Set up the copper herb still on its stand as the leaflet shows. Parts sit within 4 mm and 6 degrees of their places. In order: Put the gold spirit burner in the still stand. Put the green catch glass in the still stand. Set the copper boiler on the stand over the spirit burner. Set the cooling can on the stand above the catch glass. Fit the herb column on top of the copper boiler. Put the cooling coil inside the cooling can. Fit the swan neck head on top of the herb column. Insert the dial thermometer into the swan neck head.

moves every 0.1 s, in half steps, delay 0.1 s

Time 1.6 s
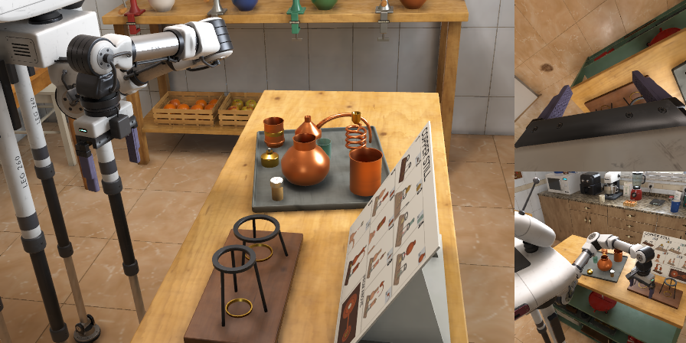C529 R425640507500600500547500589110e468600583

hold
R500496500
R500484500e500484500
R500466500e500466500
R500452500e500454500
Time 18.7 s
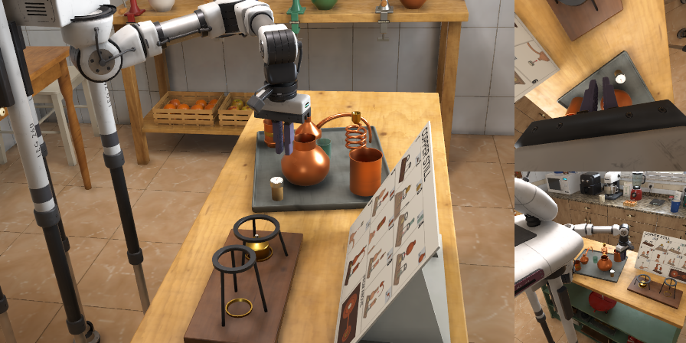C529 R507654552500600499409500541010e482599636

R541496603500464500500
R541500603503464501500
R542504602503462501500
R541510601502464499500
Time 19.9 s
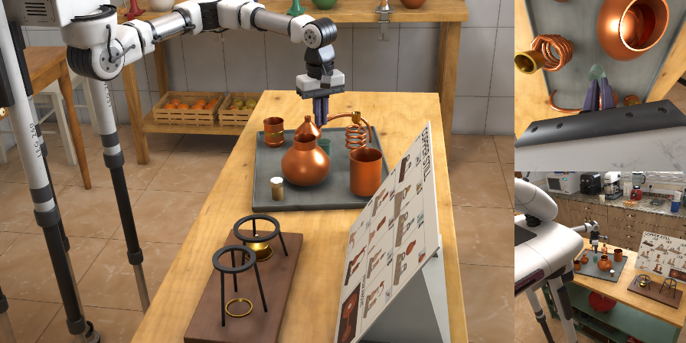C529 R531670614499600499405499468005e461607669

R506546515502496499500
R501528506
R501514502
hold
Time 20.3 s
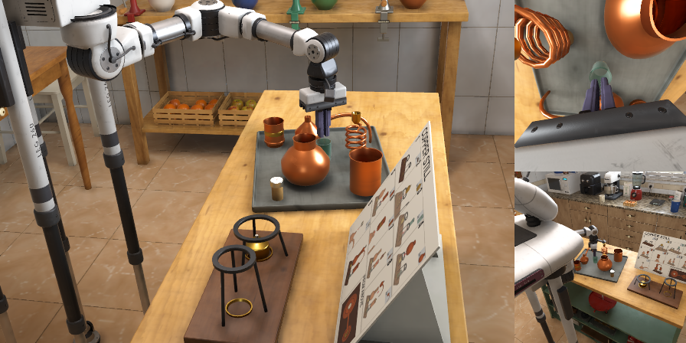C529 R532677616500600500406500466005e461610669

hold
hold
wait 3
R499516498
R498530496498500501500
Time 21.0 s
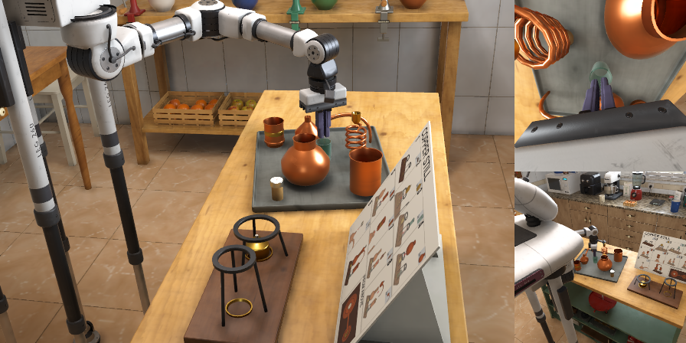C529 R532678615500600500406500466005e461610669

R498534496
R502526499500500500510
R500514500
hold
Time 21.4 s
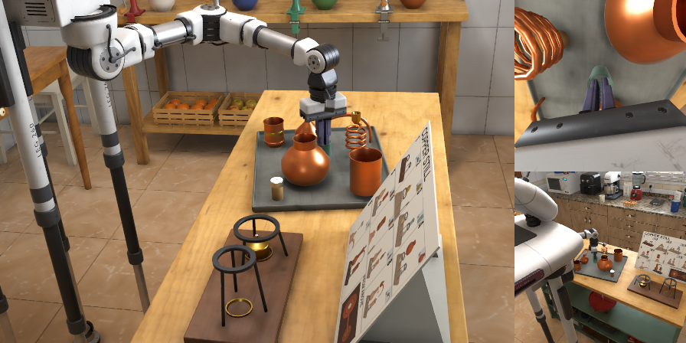C529 R532684615499600499406499466005e461613668

hold
R500500500
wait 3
R500480500500500500505e498496501
R500454500e496484505
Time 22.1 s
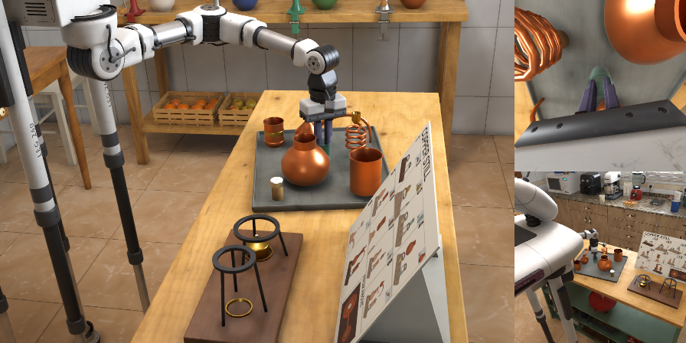C529 R532684615499600499406499466014e461613669

R500424500
R498406496
R498392483500498500500
R490396465500496500500
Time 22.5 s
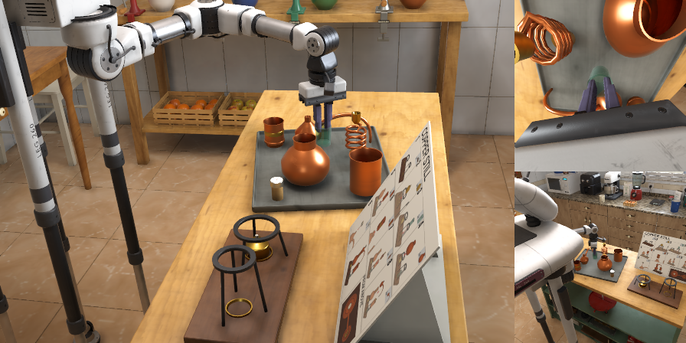C529 R532667615500600499406499466015e461604669

R482408442500492500500
R474424423500488500500
R469440410500486500500
R468452404500482500500
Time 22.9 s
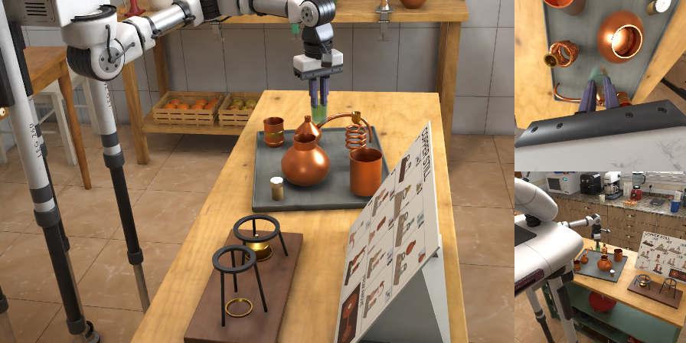C529 R527649602500600500408500460015e464594663

R467462397500480500500
R465470394498480501500
R465476394500480500500
R464482392500478500500
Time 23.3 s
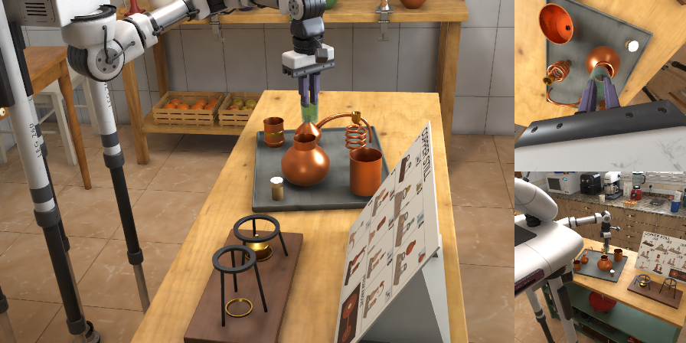C529 R520641580500600500415499447015e471588652

R464486392499478498500
R464488392497480499500
R466490391500480500500
R466494391500478500500
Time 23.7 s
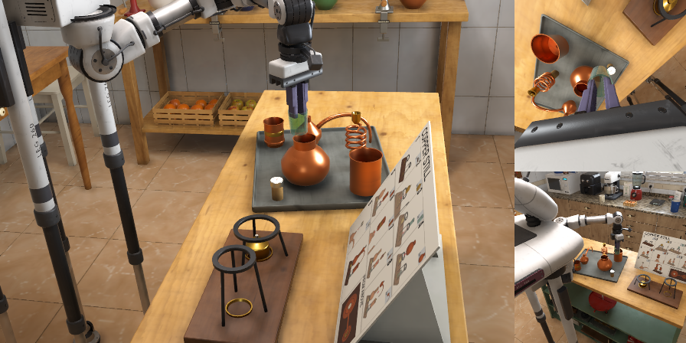C529 R512638557500600500424500435015e478584637

R463498390500478500500
R464500392500480500500
R464500392498480501500
R463502390497480499500e517500406
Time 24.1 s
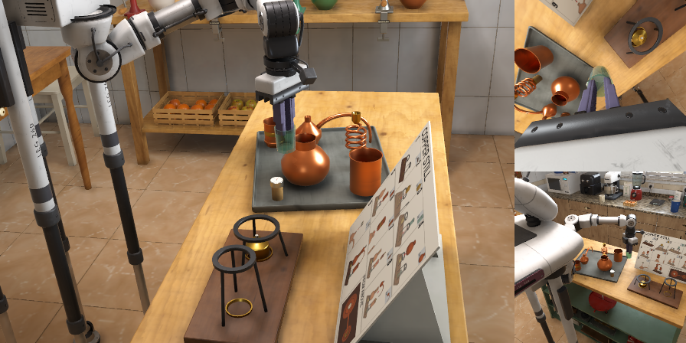C529 R505638534500600501435500424015e483582618

R463504390499478498500e512502402
R464506392500478500500
R464508392500480500500
R464510392500480500500
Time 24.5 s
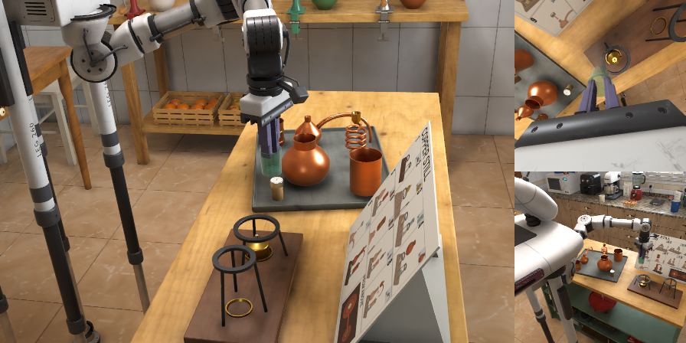C529 R497639511499600500448500415015e484582597

R462512393499480498500
R462512393499482498500
R464516392499484498500
R465518394498488501500
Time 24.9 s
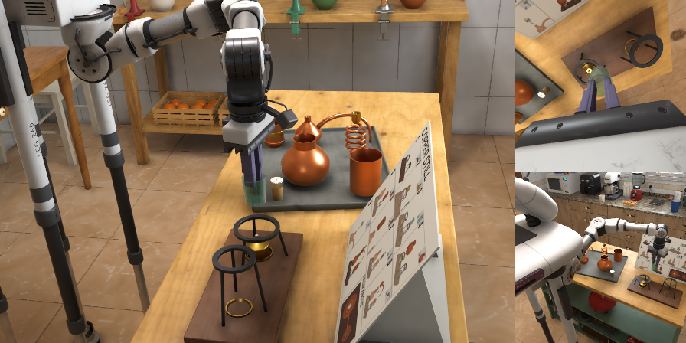C529 R489641489500600501460501408015e480584574

R467522406498492501500
R473522421
R481520444499498498500
R489516467
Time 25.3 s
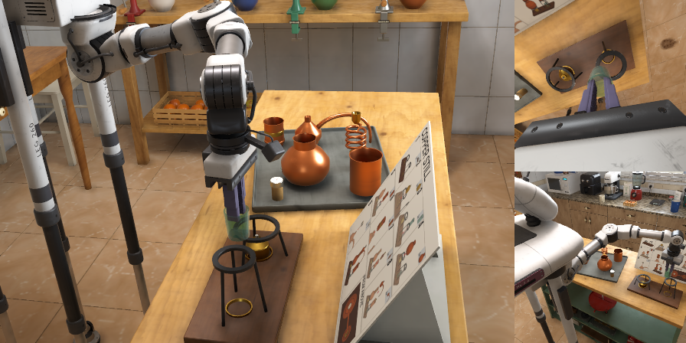C529 R482646470499600501465500406015e473589558

R497510486
hold
hold
hold
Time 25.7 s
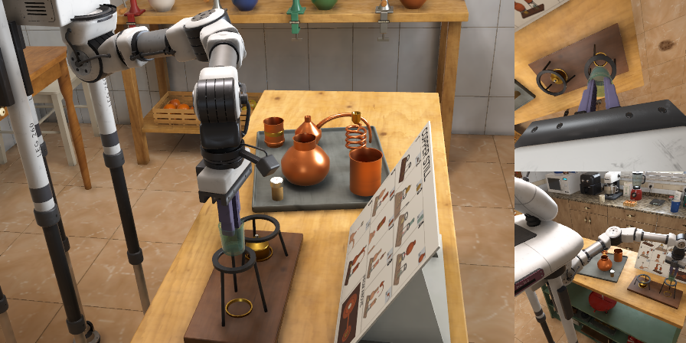C529 R481648467500600500465500406015e472590556

hold
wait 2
R498518501498500501500
R496540502497500504500
R498564501
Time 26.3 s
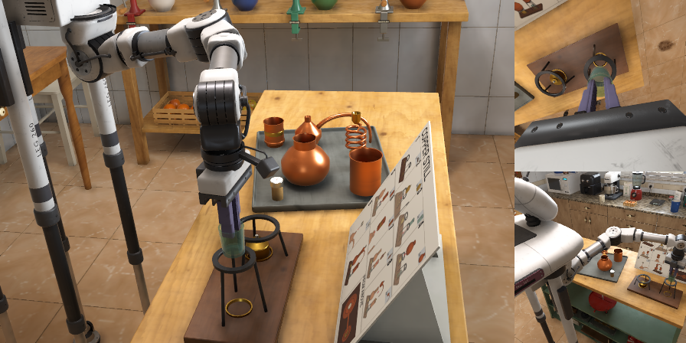C529 R481652467499600499465499406015e473592557

R500578500
R500588500
R500586500
R500580500
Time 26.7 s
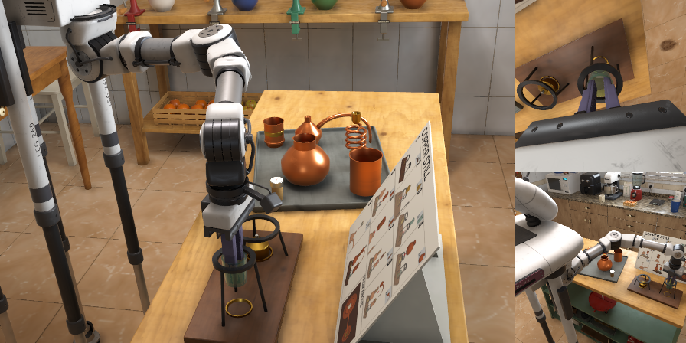C529 R481669467498600499466499406015e475600556

R500570500
R498548501
R500528500
R500514500
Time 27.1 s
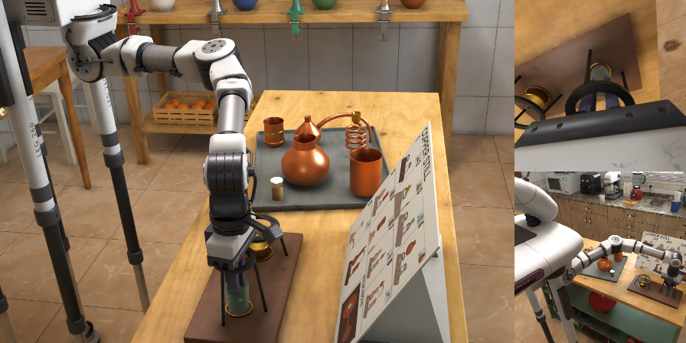C529 R481680467498600499466499406015e475606556

hold
hold
R500502500
hold
hold
hold
R500502500500500500493
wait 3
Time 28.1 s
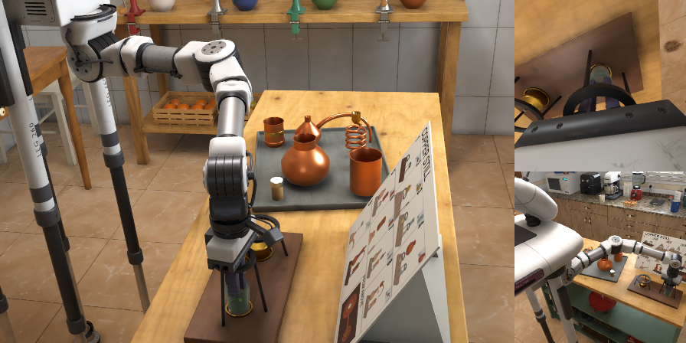C529 R481681467498600499466499406015e475606556

hold
hold
R500496500
R500492500
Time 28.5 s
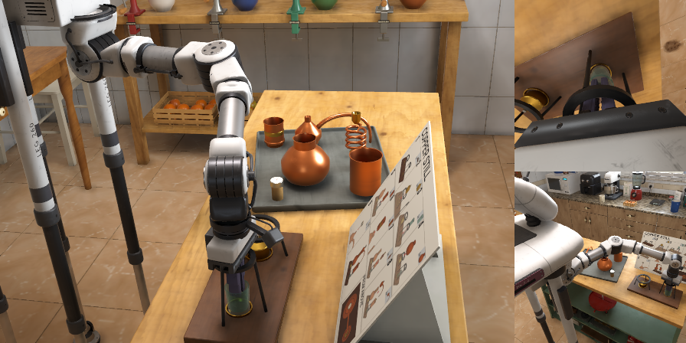C529 R481681467498600499466499406006e475606556

R500484500
R500472500500500500504
R500448500500500500504
R500422500500500500504
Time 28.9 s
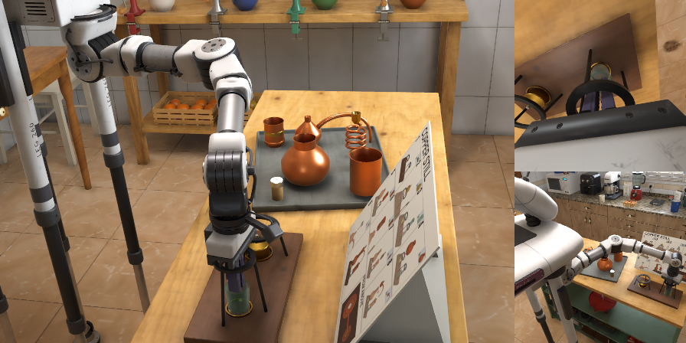C529 R481676467498600499466499406006e475603556

R501410502500500500504
R502414508500500500497
R508430527
R517446557
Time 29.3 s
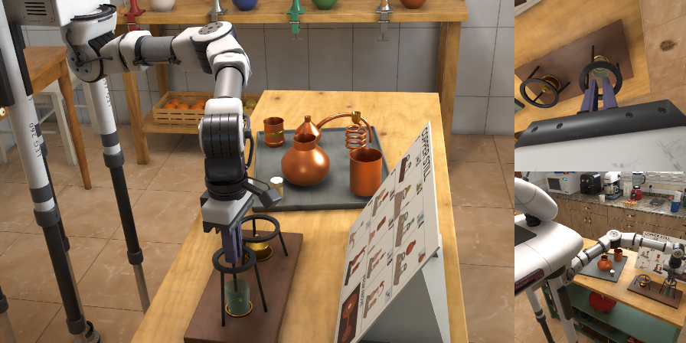C529 R481659468499600499465498406007e476594560

R527462583500500500509
R531472599
R533482605501500502525
R533490607
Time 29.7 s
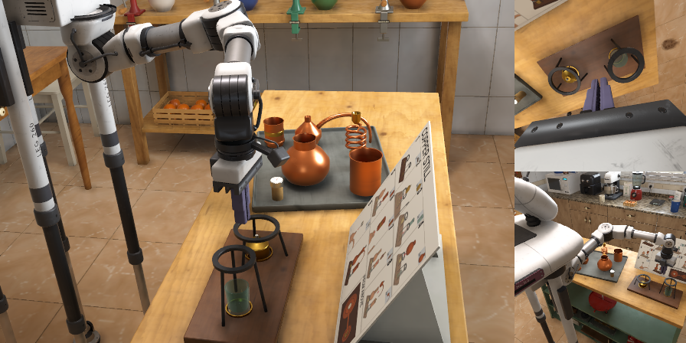C529 R487651486499600498465498406016e482587579

R533496607503500501522
R532500608
R532500608500500500520
R533502610
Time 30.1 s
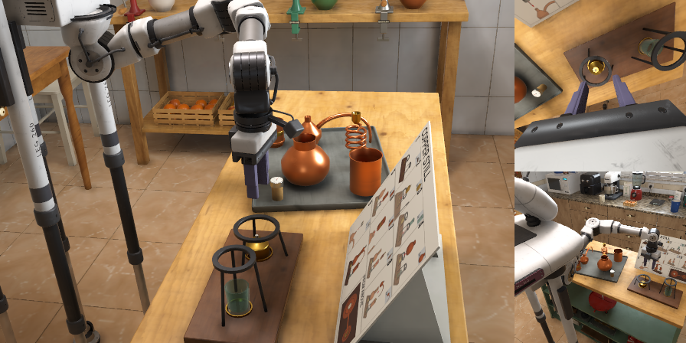C529 R493650506499600499465499406045e485585595

R534504609500500500517
R533506607
R533508605e485506593
R532508608503500501500e481510590
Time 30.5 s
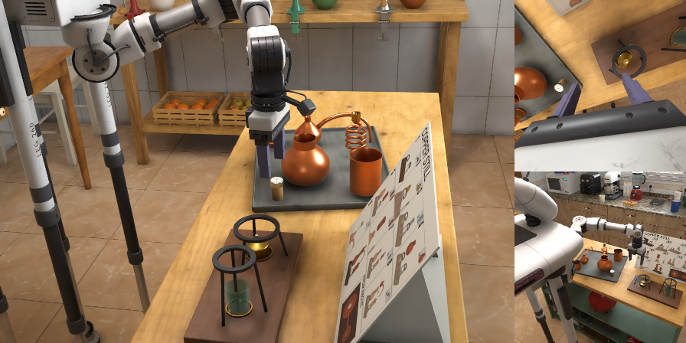C529 R501651532499600498465498406076e483585622

R532510608
R533512607
R532514608500500500503
R532516608
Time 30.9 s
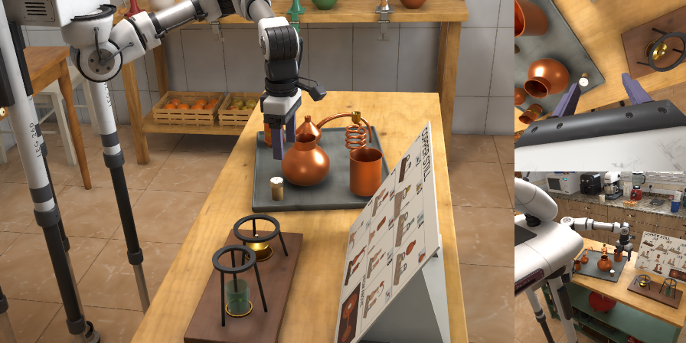C529 R508653554499600499465499406076e477586641

R531518606
R533518605
R531520599
R528522589
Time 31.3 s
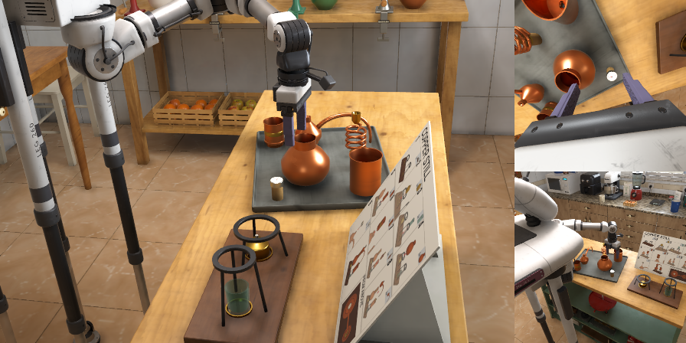C529 R515657577499600499465498406079e469589656

R521522568
R513520541
R506514519
R502508508
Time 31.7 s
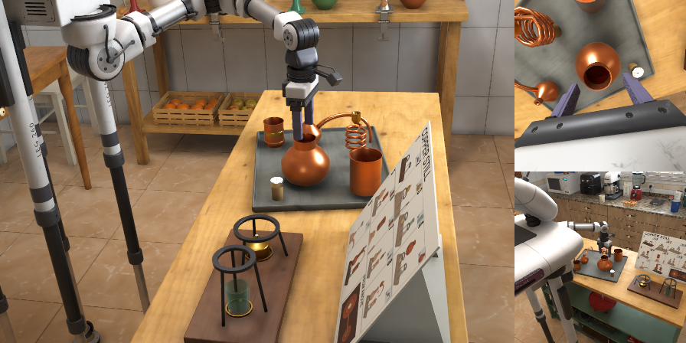C529 R518661589499600499465498406079e465591661

hold
hold
hold
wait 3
R500512500502500499500
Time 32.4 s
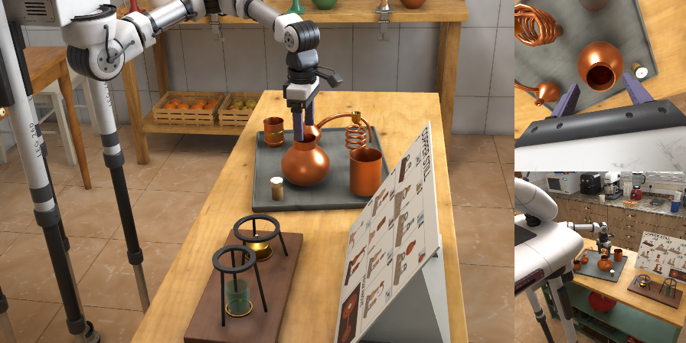C529 R519662590499600499465499406079e465591661

R500522500
R499532498
R500534500
R500528500
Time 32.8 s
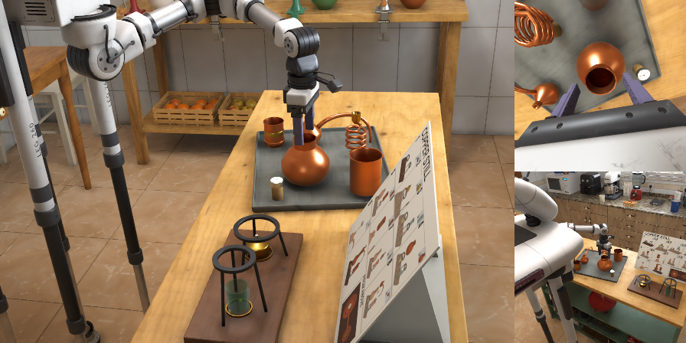C529 R518667589500600500465499406079e466594661

R502520499
hold
R500504500
hold
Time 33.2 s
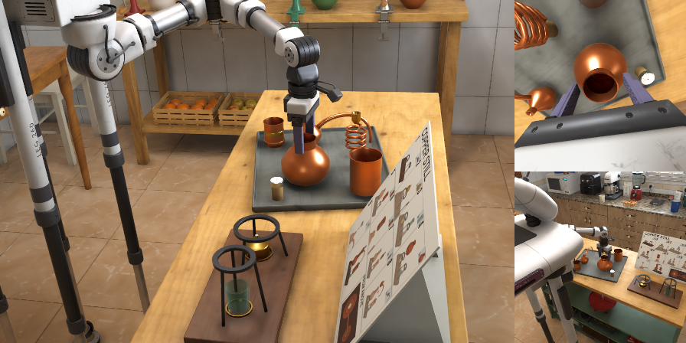C529 R519670589500600500465500406079e467595661

R500500500500500500467
hold
hold
hold
hold
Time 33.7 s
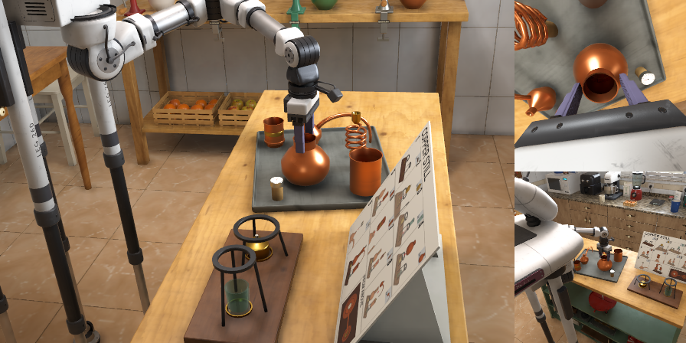C529 R519670589500600500465500406057e467595661

hold
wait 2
R500478500
R498456496
R492428481
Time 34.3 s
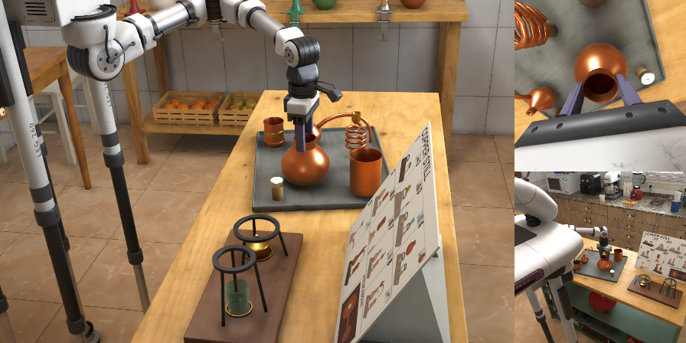C529 R519668589500600500465499406057e466593660

R486412462
R479414436
R471430418
R467446406
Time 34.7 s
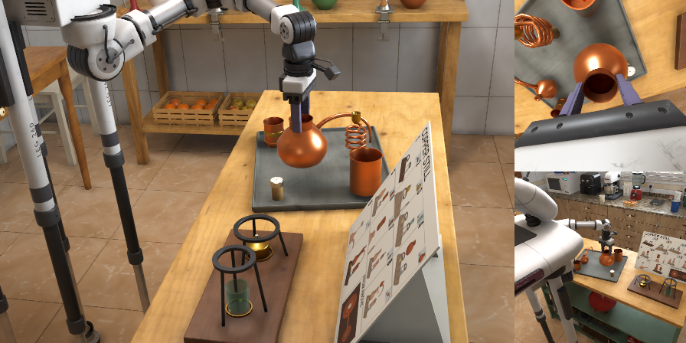C529 R515651580500600500465500406057e469584654

R464456401
R464466397
R465474394
R462482393e540512423
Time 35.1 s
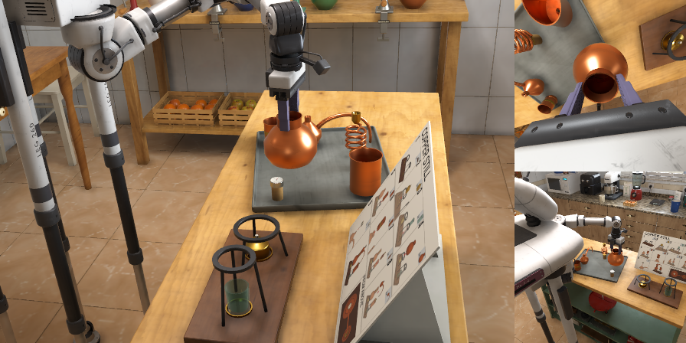C529 R509643561500600500465500406057e473580643

R462486393e542528422
R462492393e535518415
R462494393
R459500392
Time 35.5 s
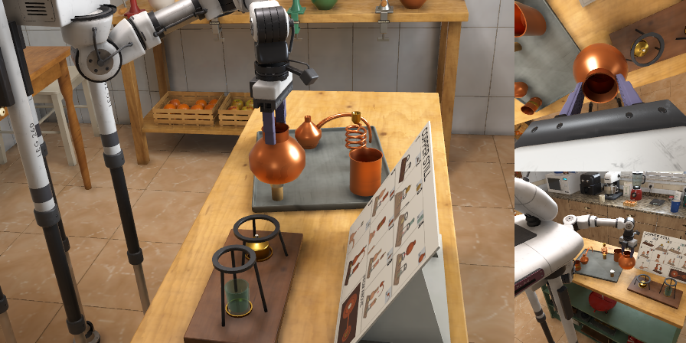C529 R500641536499600500465500406057e482582621

R461504396
R466510405
R472514420
R479516445
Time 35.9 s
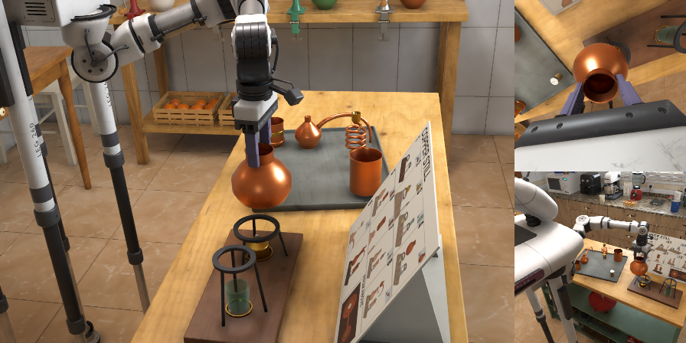C529 R492642515499600500465500406057e484583602

R488516470
R496510489
hold
hold
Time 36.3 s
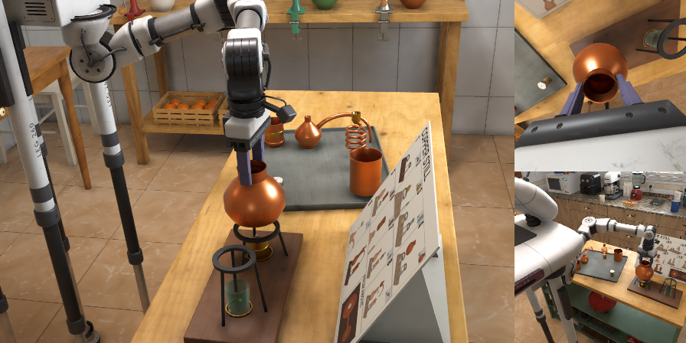C529 R490645509499600500465500406057e485584598

hold
hold
R500498500
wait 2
R499510498
R499520498
R499526498
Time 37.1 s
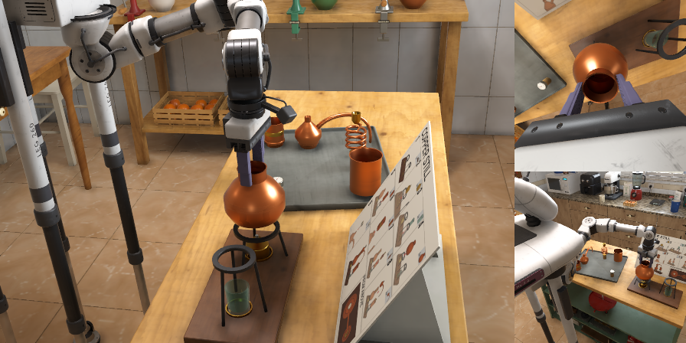C529 R490647509499600500465500406057e485585598

R500524500
R500518500
R500512500
R500506500
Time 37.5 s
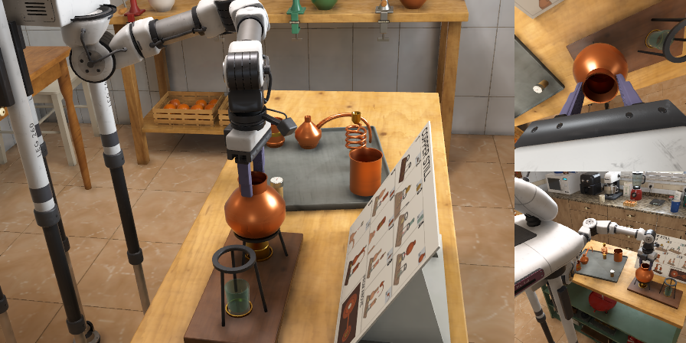C529 R490652509499600500465500406057e486587598

hold
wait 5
R500500500500500500515
hold
hold
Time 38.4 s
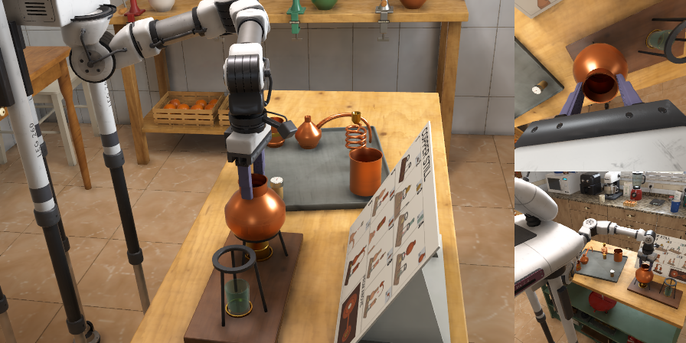C529 R490652509499600500465500406059e486588598

hold
R500490500
R498472501
R503454505
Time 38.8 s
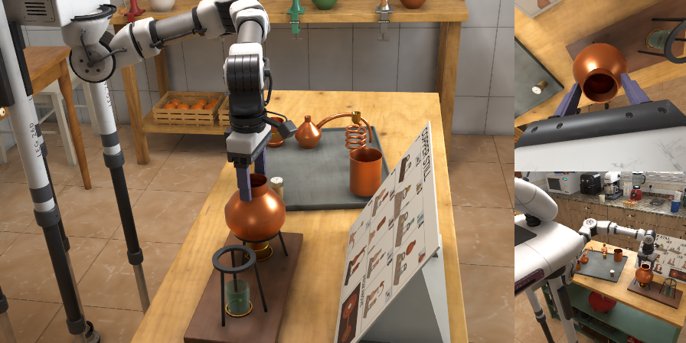C529 R490651509499600500465500406072e485586598

R510444510
R529450528
R550466550
R569486567501500502508
